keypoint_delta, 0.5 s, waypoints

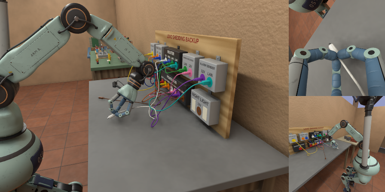R -151 390 805, -58 75 -32, 65 66 36, 4, tips 0 -8 131, 10 4 132, -10 4 132. Base. Camera 424, -1 35 93, 100 4 0

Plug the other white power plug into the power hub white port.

R487463517529512480522504481t500505497i490495493m510495493
